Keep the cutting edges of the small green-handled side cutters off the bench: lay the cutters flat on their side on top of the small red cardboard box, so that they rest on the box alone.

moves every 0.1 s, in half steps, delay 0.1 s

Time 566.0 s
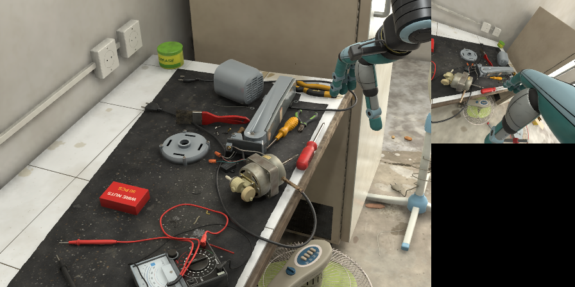C535 R555653493500600500465500594114t518487647i525624648m505625649r485625645l467623622e674576443

hold
Rm500498500
Ri497500500m500477498r500488501l500497501
Ri495500500m500448482r500451492l502474508
Ri494500499m502436454r502430465l507437495
Rm503454449r503441437l509428462
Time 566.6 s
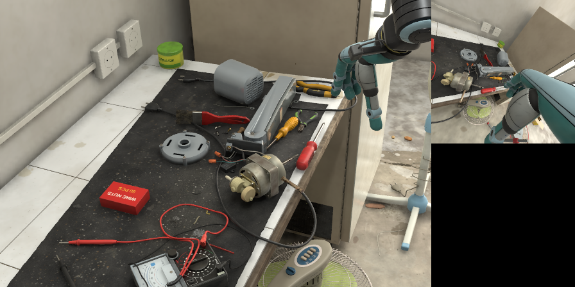C535 R555653493500600500465500594091t518487647i520622649m505571629r485575635l469592630e674576443

Rm502481464r503473445l506454446
R500500500r501495470l501487457
Rm500498492l499502481
Ri499501500m500499495r500500498l501501493
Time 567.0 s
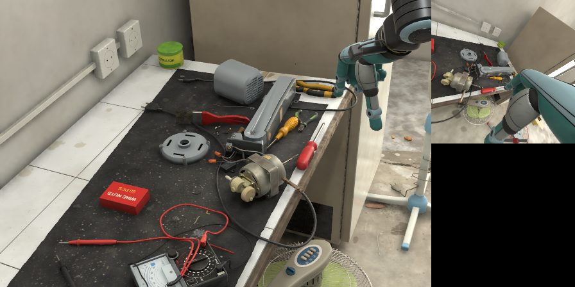C535 R555653493500600500465500594080t518487647i519619649m507552593r488548580l474545576e674576443

R499504510500498500500t500503501i499498500r500500499l501501497
R498510526502494500500t500507501i500494500
R496522550502488502500t500510501i500491500
R494532572504484502500t500511500i500490499
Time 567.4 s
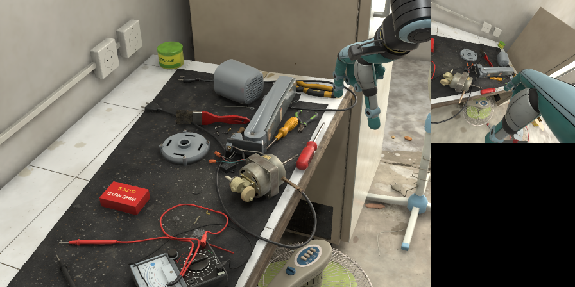C535 R555654495500600500463500593072t518492648i518614650m507551589r488548579l475547571e674576443

R493540588504480504500t500510500i500490500
R490544596504478504500t500510500i500490498
R492544600506478504500t500510499i500490492
R492544600506478504500t500510495i500490486
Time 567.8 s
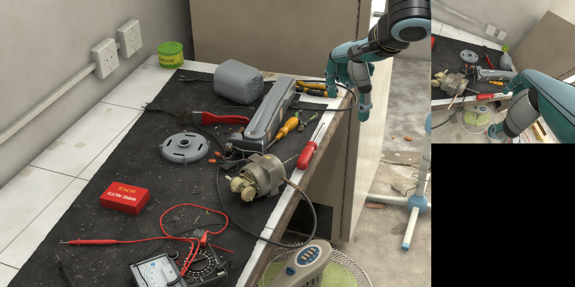C535 R553660509498600501453498588052t518505648i518600648m507551589r488548579l475547571e670576441

R492544602506478504500t500511488i501491483
R492546600506478504500t500511483i501491488
R492544602506478504500t501509485i502491494
R492544600506478504500t501508491i501490499
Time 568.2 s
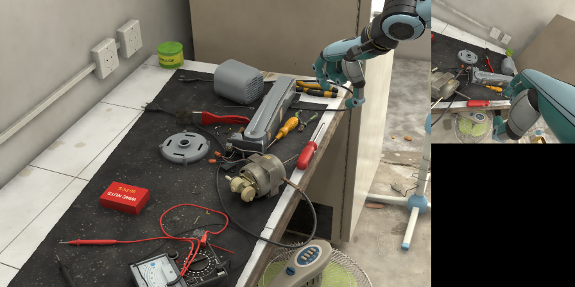C535 R551668527496600503441495581029t519522631i520586629m507551589r488548579l475547571e658575444

R492544602506478504500t501509496i501490500
R492546602506478504500t501509499i500495500
R492546602508478505500i501496500
R492544604508478505500t501506500i500498500
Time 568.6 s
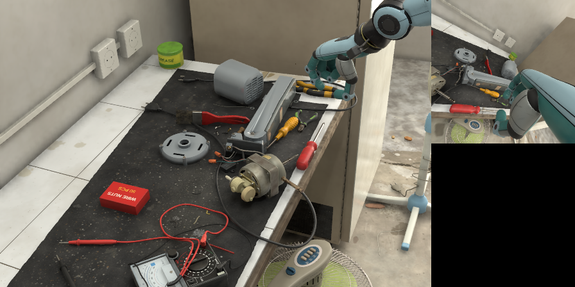C535 R550675541494600504432493573015t520531628i521578630m507551589r488548579l475547571e651575450

R494544604508478505500t500501500
R494546602506478504500t500501500
R492548594506478504500t500499500
R493550582506478504500t500502499i501495498m500501498r500500499l500500499
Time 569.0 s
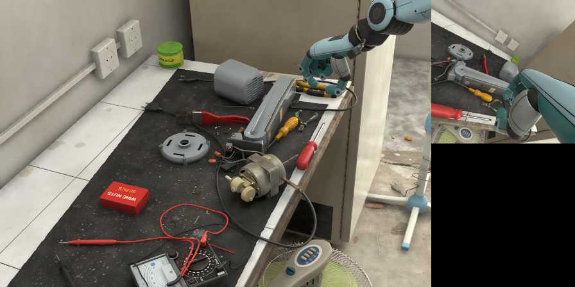C535 R549682557492599506424490564012t520534628i521576630m507551589r488548579l475547571e641577461

R495552564506482504500t500501500i500499500m500501500r500501500l501500500
R496552550504488504500t500502499i500498499r500500499
R495552536502492504500t500501501i499502501m500500501r500500501
R496552526i500501500
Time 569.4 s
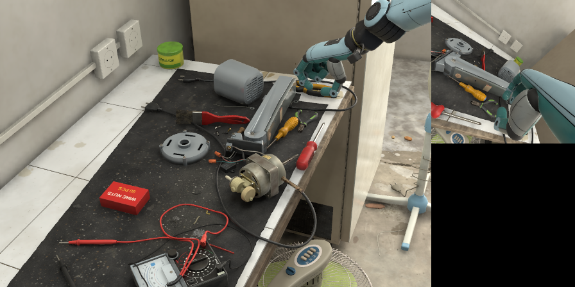C535 R548692569489599507418487556009t520536627i521575629m507552588r488548578l475547571e635586473

R497550516
R499548510
R500544506
R500542504
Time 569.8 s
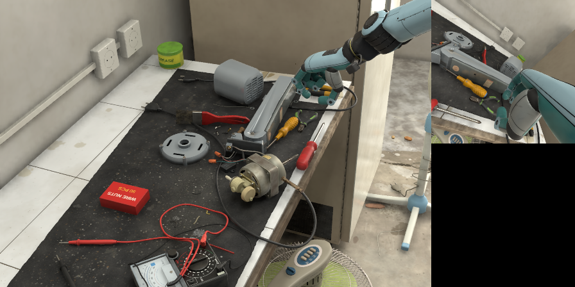C535 R547699571488599507418486555010t520536628i521576629m507552588r488548579l475547571e634589476

R500536502
R500530500
R500520500
R500510500
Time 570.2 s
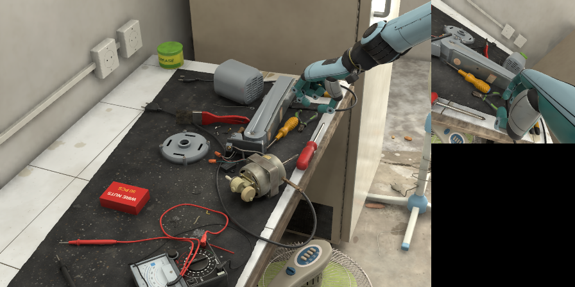C535 R547705571488599507418486555010t520536628i521576629m507552588r488548579l475547571e632593478

hold
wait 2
R500500498
R500504496
R498508494
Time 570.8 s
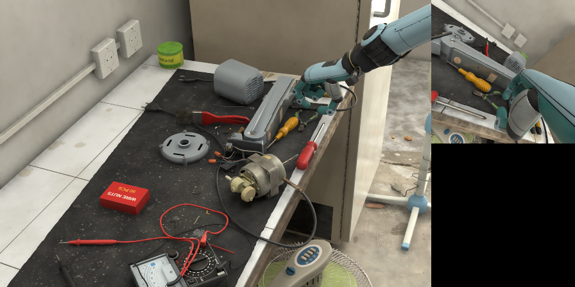C535 R547706571488599508418486555010t520536628i521576629m507552588r488548579l475547571e632594478

R499512492
R499512492
R500514494
R500514498
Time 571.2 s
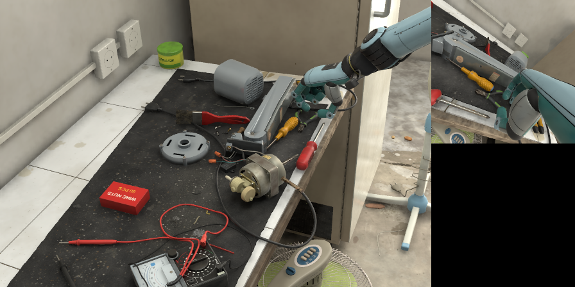C535 R547707570488599507418486555010t520536628i521576629m507552588r488548579l475547571e632594478

R500514500
R500514500
R500514500
R500514500
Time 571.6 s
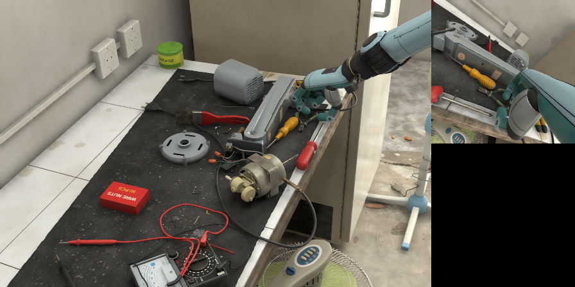C535 R547710570488599507418486555010t520536628i521576629m507552588r488548579l475547571e632596478

R500516500
R500516500
R500514500
R500500500
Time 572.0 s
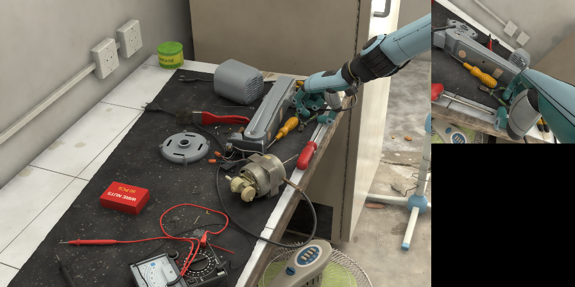C535 R547712570488599508418486555009t520536627i521576629m507552588r488548579l475547571e632597479

R500498500
hold
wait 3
Rt500503500i500497500
Rt500504500i500495500
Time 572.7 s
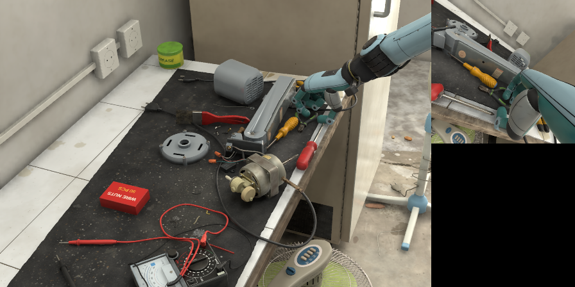C535 R547711570488599507418486555009t520537628i521575629m507552588r488548579l475547571e632597479

Rt500504500
Rt500503500i500495500
Ri500495500
Rt500502500i501495500
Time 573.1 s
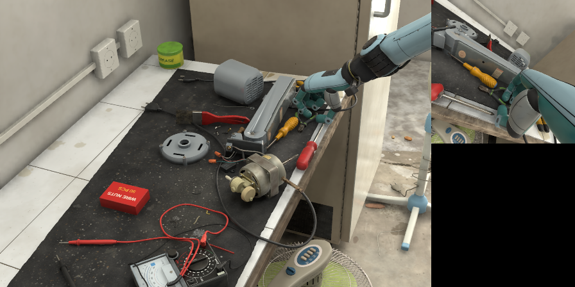C535 R547711570488599507418486555002t521541628i522569630m507552588r488548579l475547571e632597479

Rt500503500i501495500
Rt500504500i501495500
Rt500501499i500498499
R500502500t501507496i501492495m500500498r500500497l500500498
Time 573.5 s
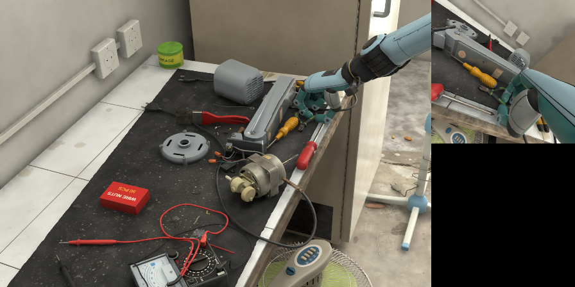C535 R547711570488599508418486555000t520542629i522566631m507552588r488548579l475547571e632597479

Rt502514492i503487491m500500496r500500496l500500497
R500502500t502516491i503485490
R500502500t502517491i503484490m500500496r500500496l501501497
Rt502516492i503485491m500500496l501501497
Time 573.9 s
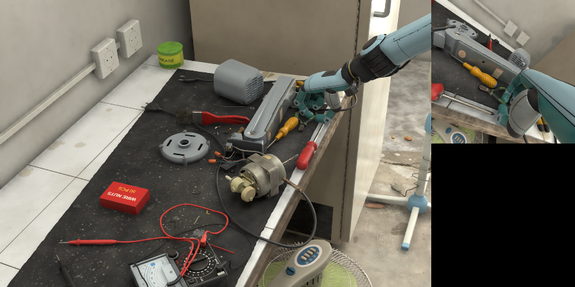C535 R547712570488599508418486555000t521543627i523565629m507552584r488548575l475547568e632597479

Rt501511495i501489494m500500496r500500497l501501497
Rm500500496r500501497l500500497
R500504500t502513494i503487493m500500496r500501497
Rt502515492i503486491r500501497l500500497
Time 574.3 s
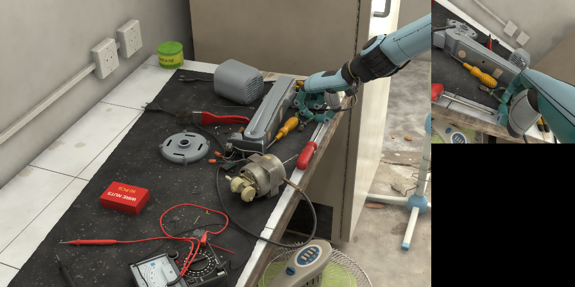C535 R547711570488599508418486555000t521543628i522565630m508552578r488548571l475548564e632597479

Rt502516491i503484490m500501497r500501497
Rt503517491l500501498
Rt502517491i503484490m500501498r499501498
Rr499502499l500501499
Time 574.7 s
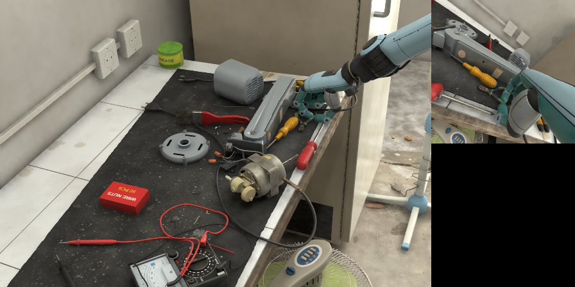C535 R547712570488599508418486555000t521543628i523565630m508553575r488549568l474549562e632597479

hold
hold
R500494500
R500488500
R500472500
